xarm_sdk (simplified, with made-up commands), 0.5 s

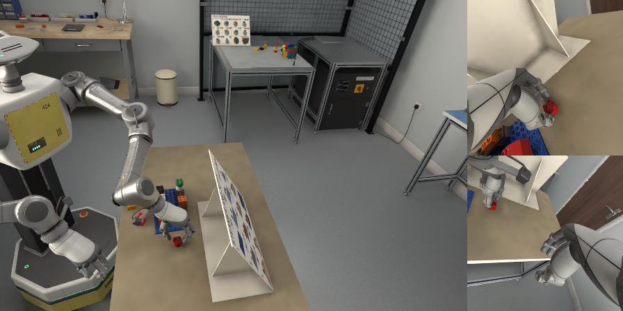R 638 -341 103, 0 0 -100, 100 1 0, 43, tips 14 21 134, 25 80 135, 7 81 135, -11 43 71. L 770 -104 34, -1 0 -100, -92 -39 1, 39, tips 14 -22 134, 25 -78 136, 7 -78 135, -11 -43 71. Base. Camera 1134 -664 884, -25 76 -59, 93 36 7
right.set_servo_cartesian([637.7, -340.7, 103.3, 179.8, 0.1, 90.3])
right.set_gripper_position(355)
right.move_thumb(13.7, 21.0, 134.0)
right.move_index(25.2, 80.4, 135.3)
right.move_middle(7.1, 80.6, 134.8)
right.move_ring(-10.7, 43.1, 70.9)
left.set_servo_cartesian([769.6, -104.1, 34.2, 179.7, 0.2, -66.8])
left.set_gripper_position(321)
left.move_thumb(13.9, -22.4, 134.0)
left.move_index(25.5, -77.7, 135.6)
left.move_middle(6.7, -77.7, 135.2)
left.move_ring(-10.7, -43.4, 71.0)
base.move(0.0, 0.0, 0.0)

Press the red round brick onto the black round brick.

right.set_servo_cartesian([637.4, -340.5, 103.3, 179.8, 0.1, 90.4])
right.set_gripper_position(353)
right.move_thumb(13.6, 20.7, 133.5)
right.move_index(25.7, 80.9, 135.3)
right.move_middle(7.1, 80.5, 134.8)
right.move_ring(-10.7, 43.3, 70.6)
left.set_servo_cartesian([769.5, -104.3, 21.6, 179.9, 0.0, -66.9])
left.set_gripper_position(193)
left.move_thumb(15.6, -29.1, 133.9)
left.move_index(25.5, -67.6, 135.5)
left.move_middle(6.6, -67.9, 135.3)
left.move_ring(-10.5, -43.7, 70.6)
